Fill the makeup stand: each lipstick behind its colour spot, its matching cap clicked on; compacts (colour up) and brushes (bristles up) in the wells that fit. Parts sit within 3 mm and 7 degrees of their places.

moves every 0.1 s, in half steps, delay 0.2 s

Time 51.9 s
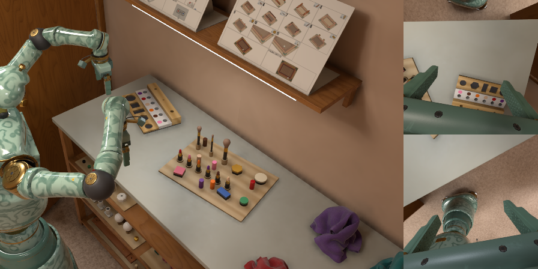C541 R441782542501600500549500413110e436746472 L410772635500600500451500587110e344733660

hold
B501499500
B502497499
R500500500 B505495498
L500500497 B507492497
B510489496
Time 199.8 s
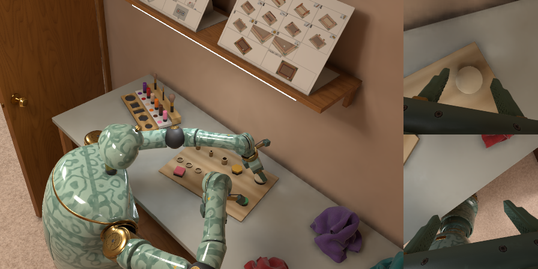C541 R526805479501600500533500406110e514769410 L583839579548587511520501402073e487801590

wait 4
L498500501
hold
hold
hold
L498510501
L498522501
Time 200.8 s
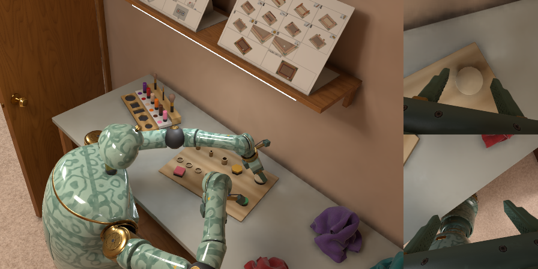C541 R526805479501600500533500406110e514769410 L583839579548587511520501402073e487802590

L498528501
L500522500
L500514500
L497508500
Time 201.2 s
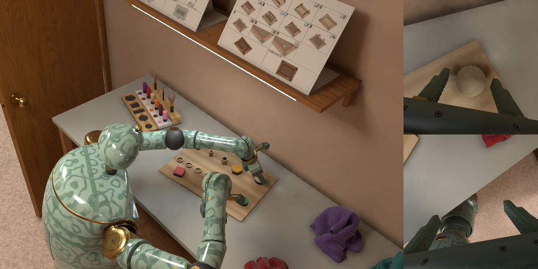C541 R526805479501600500533500406110e514769410 L583844579548587511520501402073e487804590

L497504500
hold
hold
L500498500499502498460
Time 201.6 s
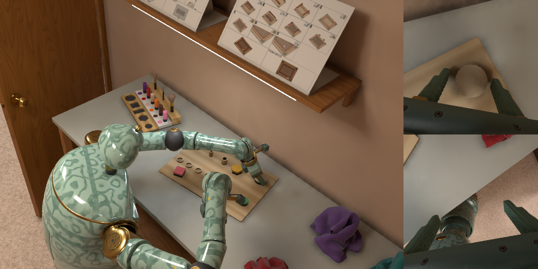C541 R526805479501600500533500406110e514769410 L583846579548587511520501402073e487805591

L500498500499500498460
L498498501500500500460
L499498498500500500490
L499498498500500500490
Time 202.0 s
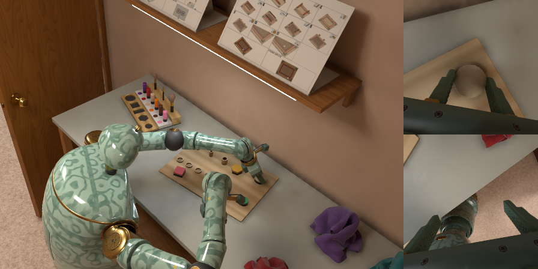C541 R526805479501600500533500406110e514769410 L583846579549587510520500402053e487805591

L500498500500500500490
L498498501
hold
hold
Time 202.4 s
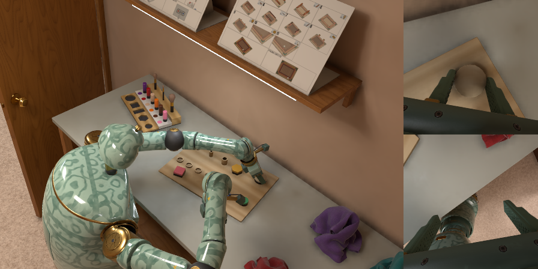C541 R526805479501600500533500406110e514769410 L583846579549587510520500402053e487805591

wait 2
L497484502
L490470507
L473454521
L453448538500498500500
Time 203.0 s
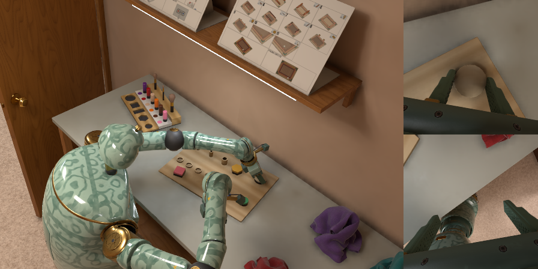C541 R526805479501600500533500406110e514769410 L583844580549587510520500402053e486804592

L434450559500496500500
L421460569
L415468573498496501500e438494596
L413470574500494503500
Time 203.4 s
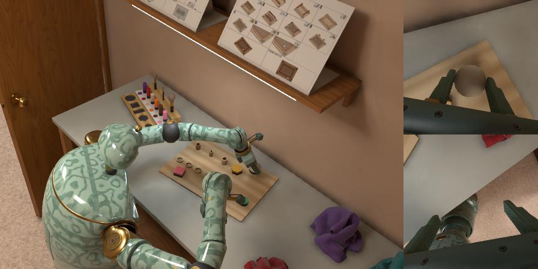C541 R526805479501600500533500406110e514769410 L573834589549586511522500402053e478804609

L414472576500492503500
L413470577500492503500
L413470577500492503500
L413470574500490500500
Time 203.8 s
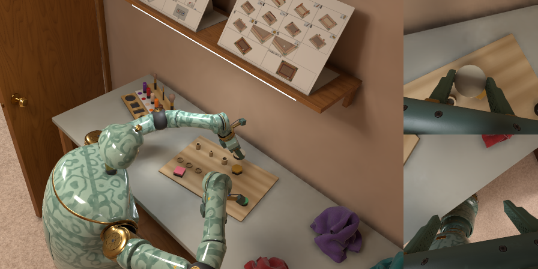C541 R526805479501600500533500406110e514769410 L555828604549586513526500403053e463802626

L413472574500490500500
L414470576500490503500
L413470577500488503500
L413470577500486503500
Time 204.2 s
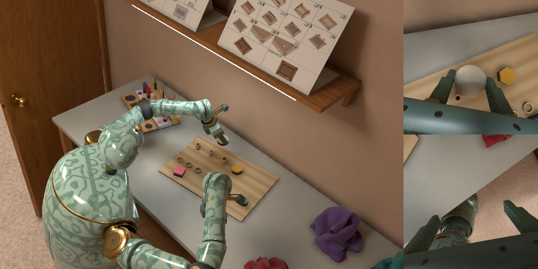C541 R526805479501600500533500406110e514769410 L537822619548586516532500405053e446799637

L413470577500486500500
L413470577500486500500
L413470577498484501500
L413470577498484501500
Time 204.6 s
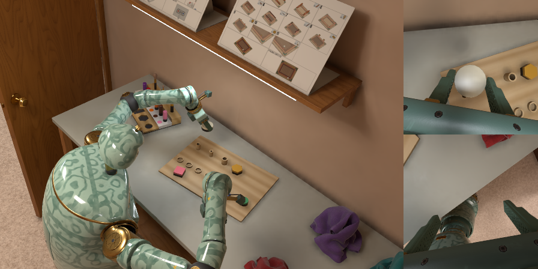C541 R526805479501600500533500406110e514769410 L519816634546586521541500409053e428796643

L414470576501484502500
L413470577501484502500
L414470576500484500500
L413470577500482500500
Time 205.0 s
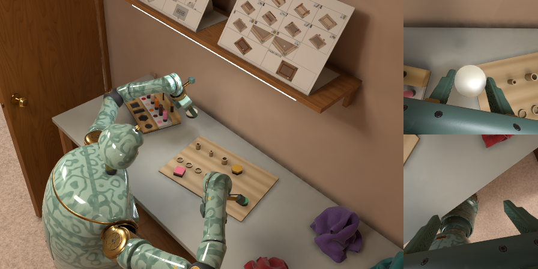C541 R526805480501600500533500406110e514769410 L501810650543587526551500414053e411794644

L413472577501482502500
L411478576501484502500
L413488577500484500500
L413500577500484500500
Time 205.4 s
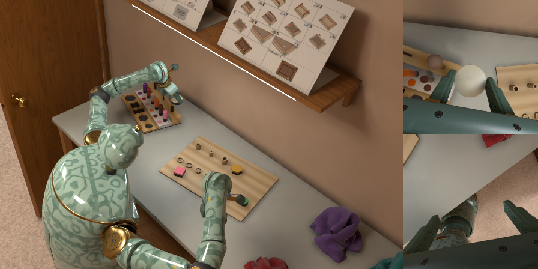C541 R526805479501600500533500406110e514769410 L482804666539587530561500420053e397792642

L414518576500484500500
L416536572501486502500e439502480
L418546571501486502500
L421550569500488500500
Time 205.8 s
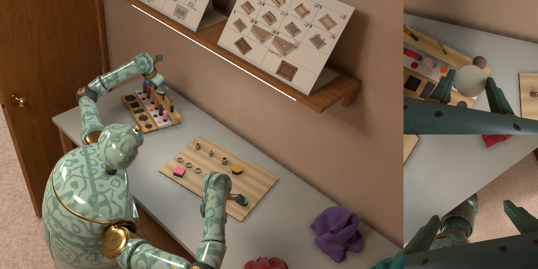C541 R526805479501600500533500406110e514769410 L464806681535587534569500428053e384791638

L421552569500488500500
L420552567500488500500
L420554567501490502500
L423556567503492500500
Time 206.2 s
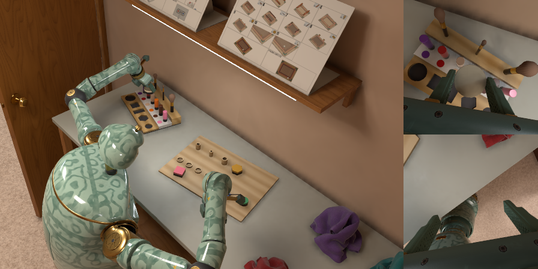C541 R526805480501600500533500406110e514769410 L448817695532587537575500434053e374792634

L424556566502492499500e483512490
L426558562500492500500e491514494
L440558550501494502500e496512498
L458556537501496502500
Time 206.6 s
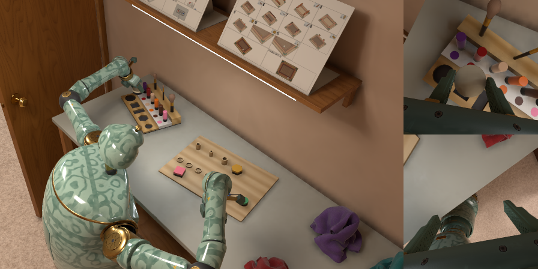C541 R526805480501600500533500406110e514769410 L431829709530587539579500439053e371793632

L480544520
L493530507502498499500
L498514501
hold
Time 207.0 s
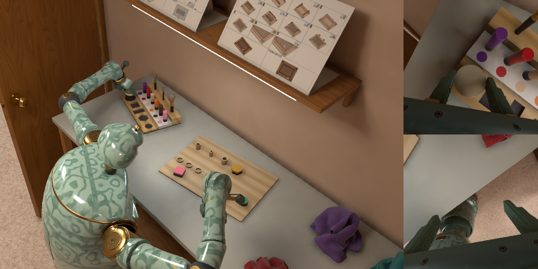C541 R526805480501600500533500406110e514768410 L424840716529587540580501440053e371795632

hold
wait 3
L500498497
hold
hold
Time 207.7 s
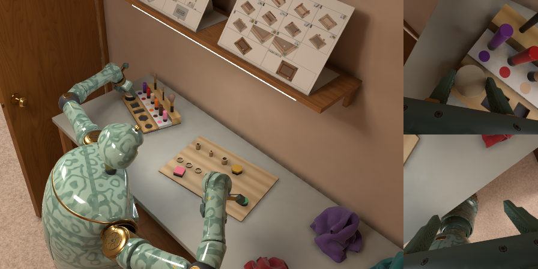C541 R526805480501600500533500406110e514768410 L424841716529587540581501441053e371795632

hold
L499500498
L499504498
L499508498
L499510498
L499510498
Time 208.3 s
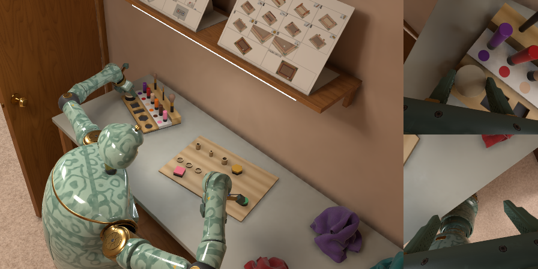C541 R526805480501600500533500406110e514768410 L424841715529587540581501441053e371795632

L499510498
L500510500
L500510500
L500508500
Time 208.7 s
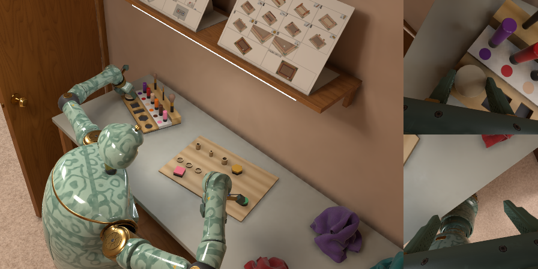C541 R526805480501600500533500406110e514768410 L424844715529587540581501441053e370795632

L499504498
hold
hold
L500500500498500501511
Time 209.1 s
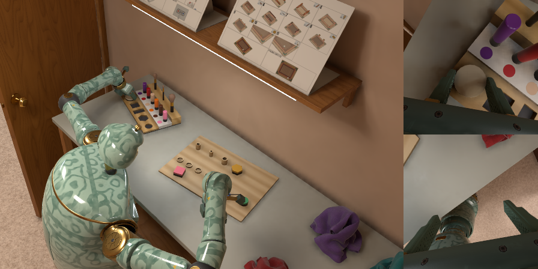C541 R526805480501600500533500406110e514768410 L424845715529587540581501441053e370795632

hold
hold
hold
hold
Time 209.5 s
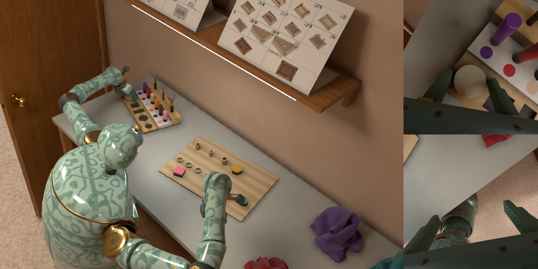C541 R526805480501600500533500406110e514768410 L424846715528587540581501441064e371795632

hold
L499484498
L500468497
L504448495500502500500
L511436487500504500500
L529444465498508501500
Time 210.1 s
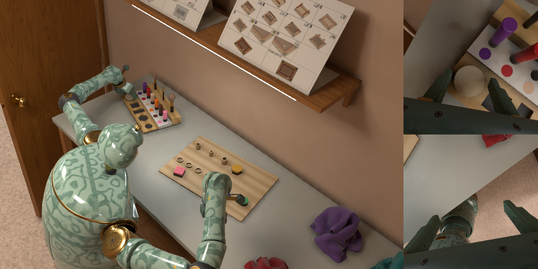C541 R526805480501600500533500406110e514768410 L424841715528587540581501441064e371794632

L548460444498512501500e495498496
L564472428497516502500e494500495
L571480417496520501500
L575482412496522501500
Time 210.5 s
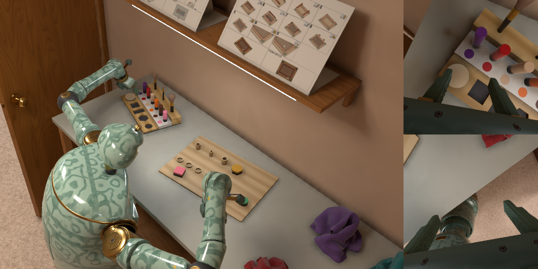C541 R526805479501600500533500406110e514769410 L431831707530588537577501436064e370793631

L575484409497524502497
L577484408495526503500
L575484409495526503496e522504514
L574484408495526503500
